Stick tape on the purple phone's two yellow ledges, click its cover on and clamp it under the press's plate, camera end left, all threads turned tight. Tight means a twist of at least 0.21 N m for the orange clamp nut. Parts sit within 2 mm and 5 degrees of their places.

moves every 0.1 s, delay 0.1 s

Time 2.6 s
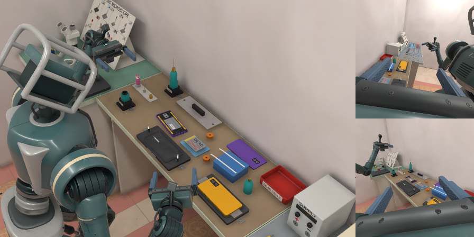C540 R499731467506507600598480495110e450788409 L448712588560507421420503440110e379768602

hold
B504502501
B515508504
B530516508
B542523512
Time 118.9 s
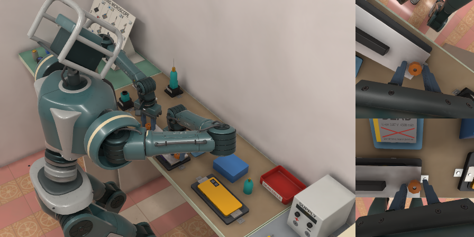C540 R501791542500600500588500452038e534710480 L471791586500600500407500537038e420723641

R500500500499442500500e499492504 L500500500500443500500e498504500
R500500500499442499500 L500500500500442500500
R500500500500442500500 L500500500500442500500
R500500500500442500500 L500500500500442500500
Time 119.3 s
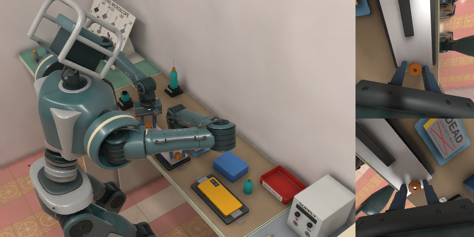C540 R501791542500600500594500534038e534707481 L471791587500600500411500455038e420726641

R500500500500443500500e499493503 L500500500500442500500
R500500500499443500500 L500500500501442500500
R500500500499442500500 L500501500501443500500
R500500500500442500500 L500500500500443499500
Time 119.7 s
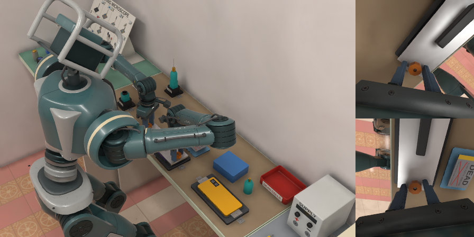C540 R501791542500600500537500593038e534705482 L471791586500600500474500403038e418730640

R500500500500442500500e499495502 L500500500500442499500
R500500500499442500500 L500500500500442500500e499507498
R500500500499442500500 L500500500500442500500
R500500500500443500500 L500500500500442500500
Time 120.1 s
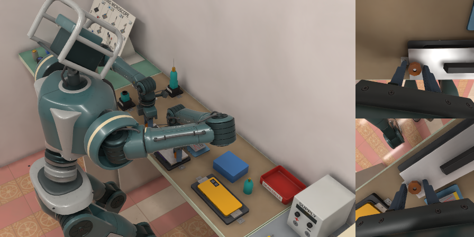C540 R501791542500600500454500589038e534703483 L471791587500600500556500417038e417734639

R500500500500443500500 L500500500500443500500
R500500500499442500500e499494503 L500500500500443500500
R500500500499442500500 L500500500500442500500
R500500500500446500500 L500500500500446500500e499508497
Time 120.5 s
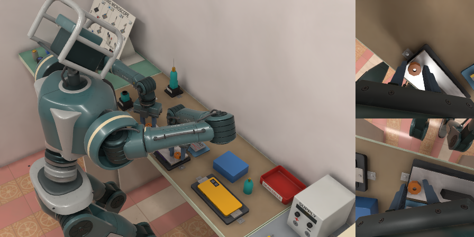C540 R501791542500600500403500525038e533701484 L471791587500600500599500486038e416739638

R500500500500466500500 L500500499500466500500
R500500500500487500462 L501500499500487500462
L500501500
hold
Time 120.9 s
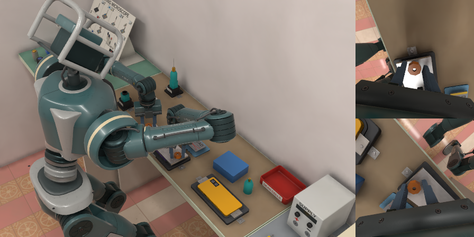C540 R501791542500600500400500495028e533701484 L471791586500600500599500517029e416740638

hold
R499500500500504500500 L501500500501504500500
R499500500500524500500 L501500500500524500500
R499500500500545500500e501501499 L501500500500545500500
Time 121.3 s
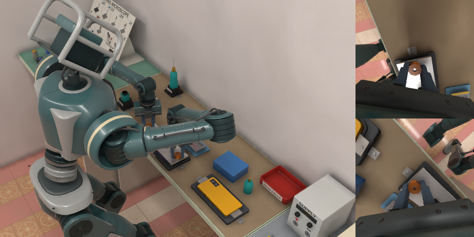C540 R501791542500600500400500508027e533701484 L470791586500600500600500503027e416740638

R499500500500556500500 L501500500500556500500
R499500500501558500500 L501500500500558500500
R499500500501559500500e501504497 L501500500500558500500
R499500500501559500500 L501500500500559500500
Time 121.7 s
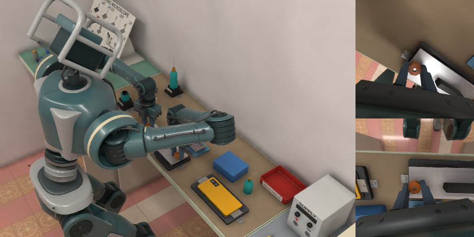C540 R501791542500600500438500579027e533703483 L470791586500600500571500429027e417735639

R499500500501559500500 L501500500500559500500
R499500500501558500500e501503497 L501500500500559500500
R499500500501559500500 L501500500500559500500
R499500500501559500500 L501500500500558500500
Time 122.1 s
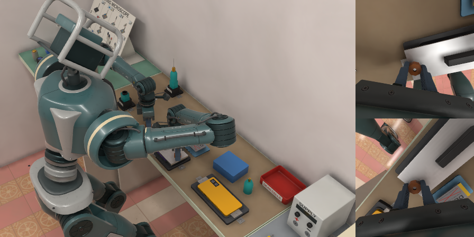C540 R501791542500600499518501598027e534704483 L470791586500600500494500400027e418731640

R499500500501559500500 L501500500500559500500e503489502
R499500500501558500500e500505498 L501500500500559501500
R499500500501559499500 L501500500500559501500
R499500500501559499500 L501500500500558500500
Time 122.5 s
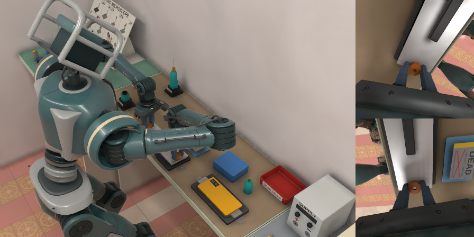C540 R501791542500600499586501552027e534707482 L470791587500600500421500439027e419728641

R499500500501559499500e501504497 L501500500500558500500
R499500500501558499500 L501500500500559500500
R499500500501558499500 L501500500500559501500
R499500500501559499500e500505498 L501500500500559501500e505488500
